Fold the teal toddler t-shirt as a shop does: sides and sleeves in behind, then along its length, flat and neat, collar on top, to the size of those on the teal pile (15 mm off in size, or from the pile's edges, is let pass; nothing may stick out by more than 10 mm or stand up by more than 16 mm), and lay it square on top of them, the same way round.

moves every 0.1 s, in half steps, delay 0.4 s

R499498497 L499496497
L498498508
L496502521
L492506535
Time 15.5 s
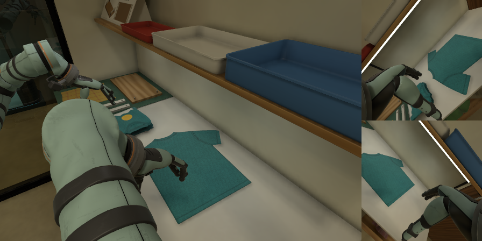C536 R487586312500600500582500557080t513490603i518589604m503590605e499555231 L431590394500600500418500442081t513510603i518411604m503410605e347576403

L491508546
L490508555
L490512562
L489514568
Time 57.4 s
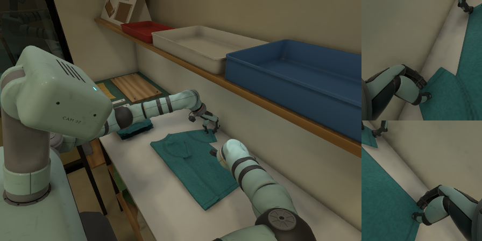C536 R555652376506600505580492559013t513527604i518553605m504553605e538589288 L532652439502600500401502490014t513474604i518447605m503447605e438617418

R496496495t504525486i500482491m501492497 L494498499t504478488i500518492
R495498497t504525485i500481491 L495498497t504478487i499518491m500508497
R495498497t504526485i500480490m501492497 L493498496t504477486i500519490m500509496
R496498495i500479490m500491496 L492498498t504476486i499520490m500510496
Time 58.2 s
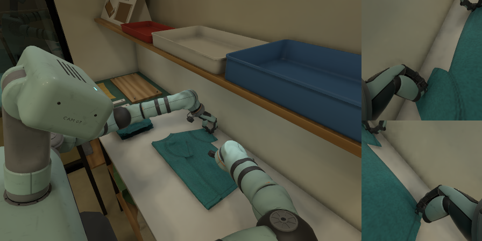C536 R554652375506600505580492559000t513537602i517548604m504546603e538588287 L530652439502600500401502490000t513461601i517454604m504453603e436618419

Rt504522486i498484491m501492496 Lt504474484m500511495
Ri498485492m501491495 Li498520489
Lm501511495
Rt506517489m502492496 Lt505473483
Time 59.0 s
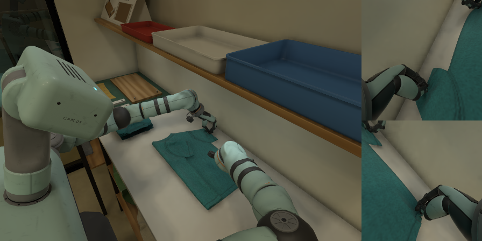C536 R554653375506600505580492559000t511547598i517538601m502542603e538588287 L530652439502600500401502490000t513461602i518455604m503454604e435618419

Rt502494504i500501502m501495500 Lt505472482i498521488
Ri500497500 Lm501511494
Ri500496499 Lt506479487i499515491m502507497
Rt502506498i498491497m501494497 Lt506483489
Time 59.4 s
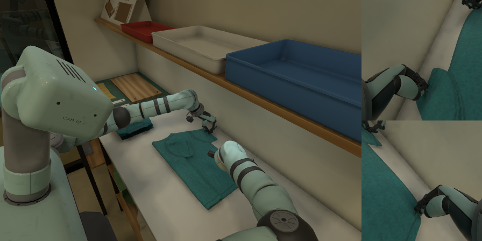C536 R554652375506600505580492560000t511546601i518542604m503543605e538588287 L530652439502600500401502490000t513462602i518455605m504455604e435618419

Rt504520490i497482491m501489494
Rt506530481i496475486m501485491 Lm502506497
Ri496475485 Lt506482488
hold
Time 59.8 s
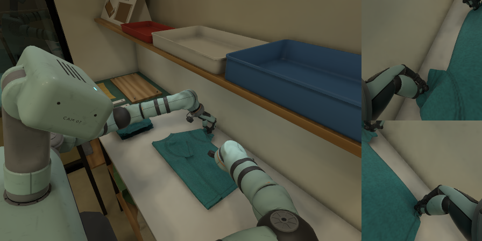C536 R554652375506600505580492559000t512544603i519542606m503541606e538588287 L530653439502600500401502490000t511452598i517463601m502460602e435618419

R497498498 L498494496
Rt506528481 L496490495m501507496
R498496496i496479487 L493486496
R498494496 L491484495
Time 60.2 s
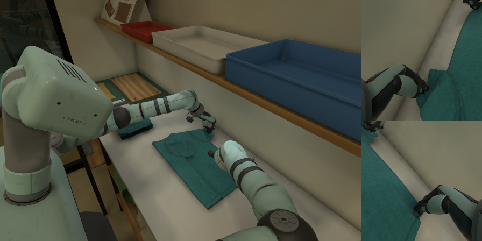C536 R554652375506600505580492559000t512547602i518539604m504539605e538588287 L530653439502600500401502490000t511451598i517463601m503460603e435618419

R497492498t506527482 L493484493
R497490498 L491482492
R498490496501500498500 L489480491499498497500
R496490495 L489480491501496498500
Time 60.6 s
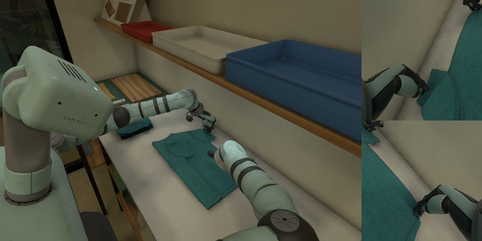C536 R554652375506600505580492559000t512548601i518538604m504539606e538588286 L529651439502600501401502490000t511451598i517463601m503460603e434618420

R495490497 L487478490501494498500
R496490495501500498500 L487476490501492498500
R496488495502500497500 L485474491501488498500
R496488495 L484472488501488498500
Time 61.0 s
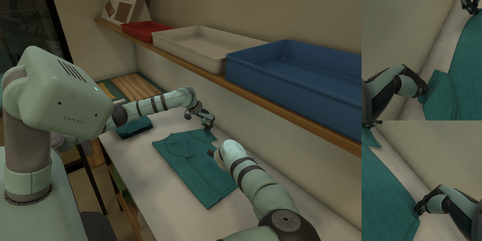C536 R553651374507600505580492559000t512549601i518538604m503539606e538587286 L527647437503600501401503488000t511451598i517463601m503460603e432617421

R494488494504502498500 L484472488501488498500t505486491i499511494m501505497
R493488496 L482474487501486498500t503493497i500506497m501503499
R493488496502500497500 L481474486502482497500t502500501i501501499m501500500
R494488494503500495500 L481474486502482497500t501507505i500496501m501498501
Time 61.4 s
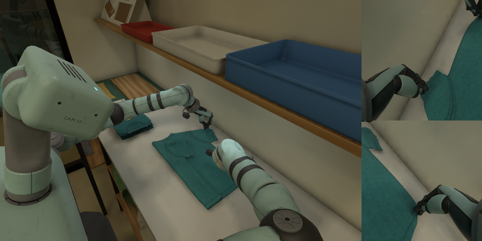C536 R553649374508599506580490559000t512549601i518538604m503539606e538585285 L525642435504600502402505480000t511451598i517463601m503460603e428616424

Rt501488504i500504501m500502500 L486480489501488498500t499511506i499493502m501497501
R497494498i500504500 Lt499511505
Rt500488504i500503499 Li500497502m500499501
Ri501501499 L499498497500500500500t499511503i501498501
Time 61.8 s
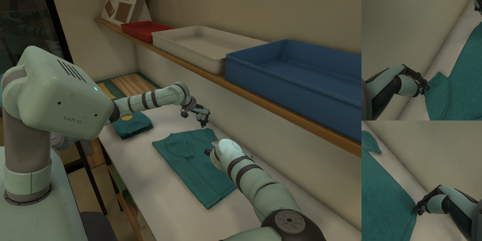C536 R552647373511599508580486558000t512549601i518538604m503539606e538584284 L521637433506600505405508468000t512452600i519461602m503459604e424614426

R499498497t499489504m499500500 Lt498511503i501498501
Ri501501501 Lt498510503i501498501
Rt498489503i501500501 Li502498502
R498496499i501501501m500501500 L501496498t497511503i502497502
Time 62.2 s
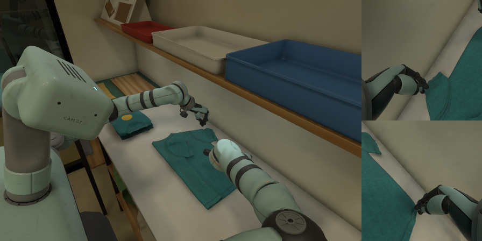C536 R551646373511599509580486558000t512547602i519541603m503542606e538584284 L520636432507600505406508466000t512452600i519458603m503458604e424614426

R500494500499500502500t498488503i502503501m500502500 L506496501500502500500t497512503i502495502m500498501
R503494502498500503500t498487503i501505501m500504500 L510498504499506502500t496519504i502491502m499491502
R503494502497500505500t498484502i501509501m500506500 L513498506499506502500t496519504i502489502m499492501
R503494502497498505500i501507501 L515498507500506500500t496519504m500490502
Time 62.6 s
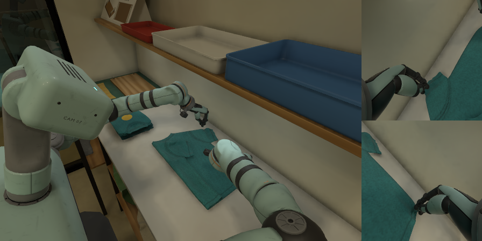C536 R551646373511599509580486558000t512546602i520541604m502541606e538584284 L520636432507600505406508466000t512453600i520459604m503459604e424614426

R503494502497498505500t498486502i501508501m500507501 L515500507497508501500t499510501i500495500m501495500
R503494502497500505500t500494501i499503500m501503500 L516502508497508501500t501507500i499496500m501494500
R505494503498500503500t501495500i499504500m501505499 L518504509499508502500t502504500
R505496503498500503500t501496500i499503500m501504499 L516506508499508502500t502505500i499496500m500494500
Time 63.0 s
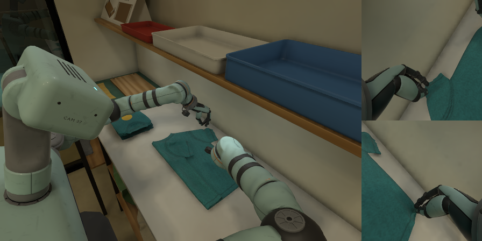C536 R552646374508599506580490559001t510533604i521548605m502546606e538584285 L523637434506600504405507471008t509470604i522449606m503452605e427613425

R505496503t501492500i500508501m500509500 L516506508499506502500t501505501i499495500m500494500
R503496502t501493500i499507500 L515506507501506503500t501504501i498496500
R503496502500500500500i498505500m500505500 L513508506501508503500i498497500
R503496502 L511510505499508502500i498499500
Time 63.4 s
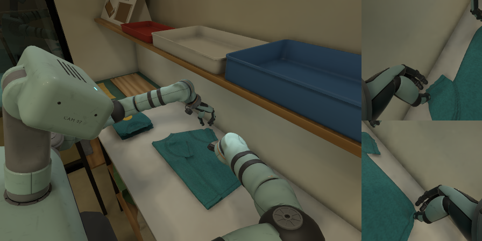C536 R553645375505600504580493559012t510527605i521552605m503551605e538584286 L527638436504600501403505476018t510476604i521445606m503446605e430613423

R502498504t501499500 L510512504499506502500t501500500
R502498504t501500500i499500500 L508512502501504503500i499500500
R502498501 L509512501502504501500
R500498500 L507510500502504501500
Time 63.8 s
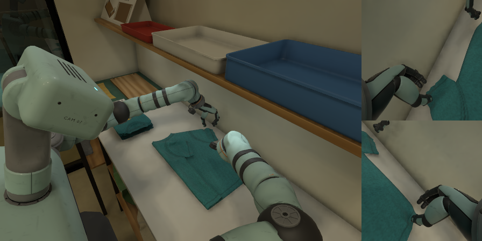C536 R554645376504600504580495559026t511520605i519559605m503559606e537584287 L530641438502600500402502481028t511481605i519441606m503441605e435613421

R500498500 L503508499
L500504500
L498500499500500500500
hold
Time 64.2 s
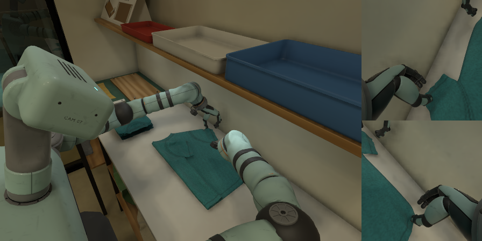C536 R555645377504600504580495559027t512519605i518559605m503559605e537585288 L533645439500600500401500486028t512481604i518440606m503441605e439613418

hold
R498502499t501503500i500497500m500497500 L497500498t501497500i500503500m500503500
R496506500t501505499i500498499m500498499 L495504497t501496499i500504499m500501499
R493508500501500498500t500502500i500498500m500498500 L494506499t500498500i500503500m500502500
R493508500t500504499i500498500m500499500 L493508500t500497500i500503500
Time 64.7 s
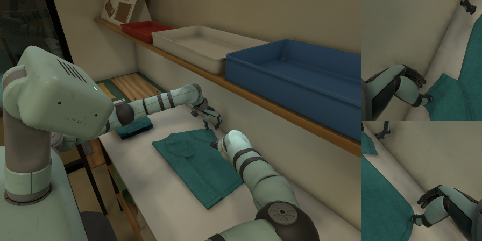C536 R555646377504600504580494559027t512519605i518559605m503559605e537585288 L533646439500600500401500486028t512481604i518440606m503441605e440613418

R493510500501500498500t501508498i500496499m500497499 L492508498t501493499i499505499m500502500
R493510500t500501500i499500500m500499500 L492510498t500499500i500501500m500501500
R494510501501500498500t500497500i500501500 L494510499t500502500i500498500
R496510500t499495501i500502501 L497508498
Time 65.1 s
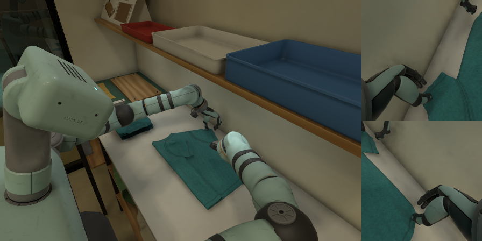C536 R555647378505600504580494559021t513523604i518557605m503557605e537586289 L533648439500600500401500486022t513478604i518444605m503443605e439615418

R499508497m500501500 L499506497
R499504497 L498504496
R499502497 L498502496
R498502499 L497500498
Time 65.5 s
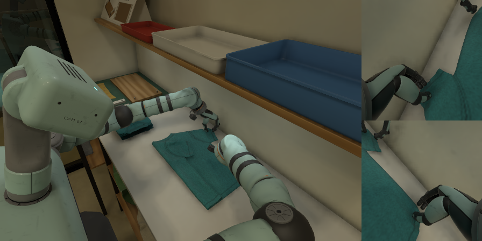C536 R554650378506600505580493559019t513524604i517556605m503556605e537587290 L532650439500600500401500486020t513476604i518445605m503444605e438616418

R498502499 L497500498
L498500499
R498502496t501500500 L498500499
R498502496t501501500i500498500m500498500 L497500498t500498500i500502500m500502500
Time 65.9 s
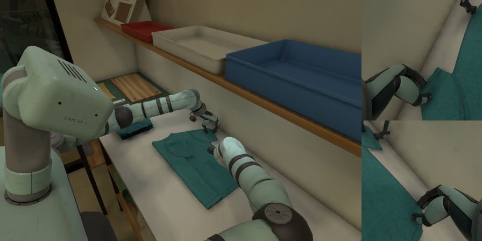C536 R554652378506600505580493559021t513523604i518557605m503556605e537588290 L532652439500600500401500486021t513478604i518444605m503444605e438617418

R498502496t501504499i500496499 L495500497t500496500m500501500
R496502495t501508498i500494498m500497499 L495500497t501491498i500506498m500502499
Rt501512497i500492498m500496499 L494500499t501487497i500508498m500504499
R498500496 L494500499t501489497
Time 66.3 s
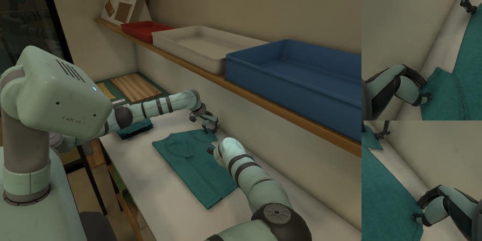C536 R553652378506600505580493559020t512524604i518556605m503556605e537588290 L532652439500600500401500486021t513477604i518444605m503444605e438617418

R495498497 L492498498i500504499
R493496496t500504499i500497499m500498499 Lt500496499i500503499m500503500
Ri500496499 L493498496i499503499
R496496495t501504499m500498500 L493498496t500496499i499504499
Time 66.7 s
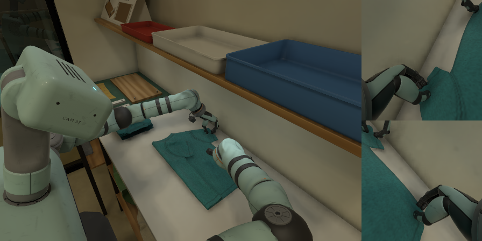C536 R553653378506600505580493559008t513531602i518550604m503553604e537589289 L531652439500600500401500486009t513470603i518449604m504446604e437618418

R496498495 L495498497m500502500
R496498495t501505499i499496499m500498500 L495498497i500505499
Ri499495499 Lt500495499m500502500
Rt500506498m500498499 Li500505499
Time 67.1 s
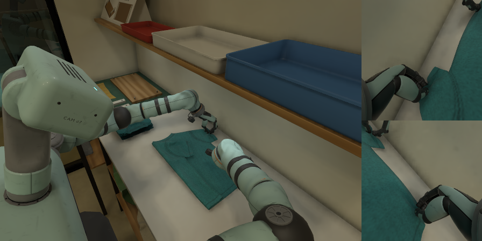C536 R552653377506600505580493559002t513535602i518548604m503551604e537588289 L530653439500600500401500486001t514464602i517452603m504450604e436618419

R498498499t501506498i500494498m500497499 Lt501494498i500506499m500502500
Li500506498
L497498498t501493498i500507498m500503500
Rt501507498 Lm500503499
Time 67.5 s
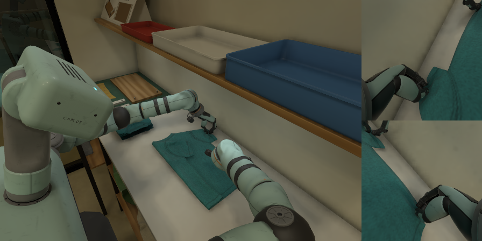C536 R552653377506600505580492559001t513535602i517548604m503549604e537588289 L529652439500600500401500486000t513465603i517453604m503452604e435618419

Lt500492497
Ri499494498 L498500499i499507497
Lm500502499
Lt501491497
Ri500493498
Rm501498500
Rt501507497
Rt501508497i500493497m500497499
R497496498 L497496498
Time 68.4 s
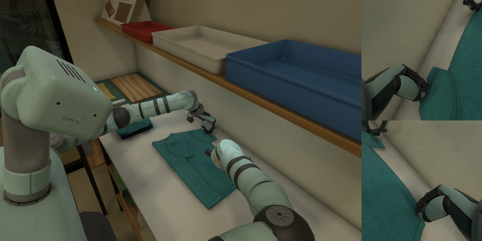C536 R552653377506600505580492559000t513535603i518548605m503548604e537588289 L529652439500600500401500486000t513464603i517453605m503454604e435618419

L495492497
R498494499 L493486496i500508497
R498492496 L493482493
R496492495 L491480492
R498492496 L489480491
R497490498 L487478490500498500500
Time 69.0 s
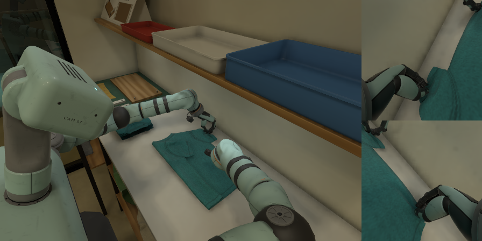C536 R551652377506600505580493559000t513535603i518547604m503547604e537588289 L528651439500600500401500486000t513464603i517452605m503454604e434618420

R495490497501500498500 L487476490501494498500
R496490495502500497500 L487476490501490498500
R496490495502500497500 L486474489501488498500
R496488495502500497500 L482472487502488497500
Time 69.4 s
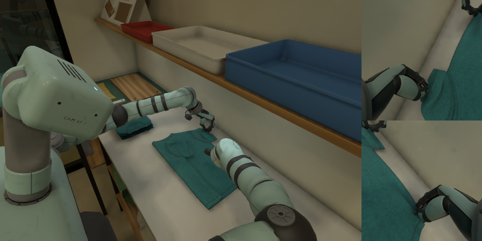C536 R551651376506600505580493559000t513535603i518547604m503547604e537587288 L527648437500600500401500485000t514464603i518453605m503454604e433617421

R496488495502500497500 L481472486502486497500
R494488494502502497500 L481472486502484497500
R494488494505502496500 L481472486502484497500
R493490496505500496500 L480474483502482497500
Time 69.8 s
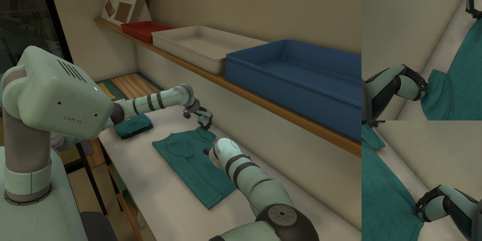C536 R550650376508600506580490559000t513535603i518547604m503547604e537586288 L524643435502600502402502478000t514464603i518453605m503454604e429616423

R494492494503500495500 L477476484503480495500
R494490494503500495500 L476478483503480495500
R493490493503500495500 L474482481502478497500
R493494493503500495500 L475486480502478497500
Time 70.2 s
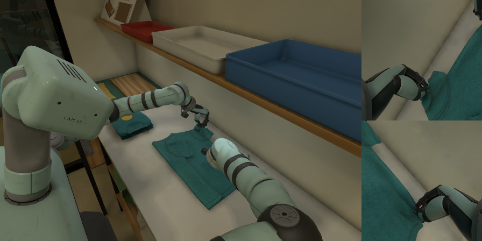C536 R549647375511599509580486558000t513535603i518547604m503547604e538584286 L520637432505600504407506464000t514464603i518453605m503454604e424614426

R494494494504502493500 L475488480505478496500
R493496496504502493500 L475492480503476495500
R491496495504500493500 L476496483503476495500
R493498493505500496500 L476500483505478496500
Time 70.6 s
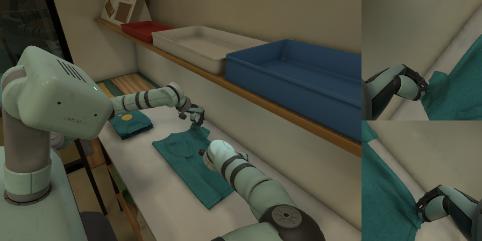C536 R548646374515598511579481558000t513535603i518547604m503547604e538583286 L514634429508599508414511450000t513464603i518453605m503454604e420612427

R494498494505500496500 L477504481505478496500
R494500494503500495500 L477508481502478497500
R494502494503500495500e495496511 L477510481502480497500
R493502496503502495500e491480515 L478512482502482497500
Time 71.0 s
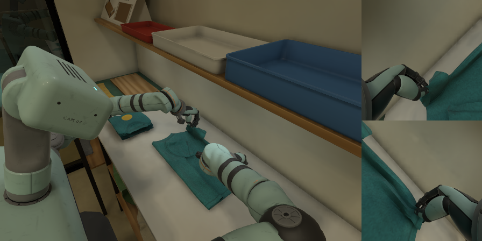C536 R547646374520597514579475556000t513535603i518547604m503547604e538583285 L509633425510599513425516436000t513464603i518453605m503454604e418612428

R493502496503502495500e487474520 L479514485502482497500
R493502496503500495500e487470518 L481516486504484498500
R494502494502500497500e486474519 L483518485504484498500
R496502495502500497500e485476521 L485516486502486497500
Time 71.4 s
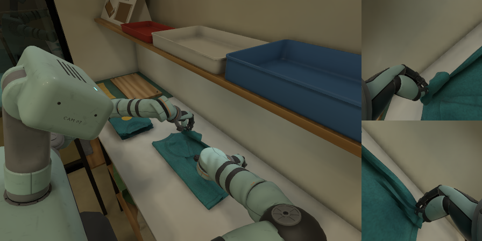C536 R546647373524596517578471555000t513535603i518547604m503547604e537581286 L505636422512598516437520425000t513464603i518453605m503454604e418614427

R496502495e484478523 L484516488501488498500
R495502497501500498500e485482521 L486516489501490498500
R498500496501502498500e487486518 L487514490501492498500
R496502495e493496512 L489512491
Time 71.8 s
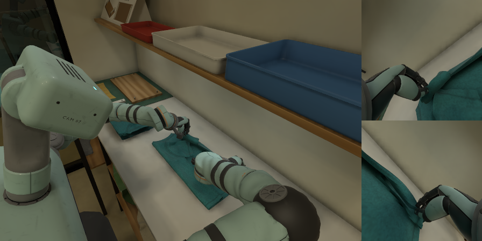C536 R545648372527594519577467555000t513535603i518547604m503547604e534574290 L501640419512597520446523419000t513464603i518453605m503454604e418617427

R495502497e498504508 L491510492
R498502496e498504508 L493510493
R499500497e498504508 L493508493
R498500499e499504506 L493506493
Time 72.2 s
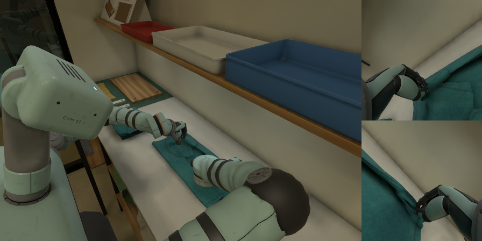C536 R545649372528594520577466554000t513535603i518547604m503547604e531570293 L498644417512597521451524416000t513464603i518453605m503454604e418619426

R498500496e500504504 L494504494
Re498500503
hold
R498496499
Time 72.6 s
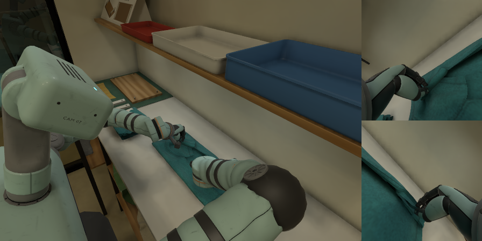C536 R545650372528594519577466554000t513535603i518547604m503547604e530570294 L497647416512597521451524416000t513464603i518453605m503454604e417621426

hold
hold
R498496496 L498498496
R494496494 L494498494
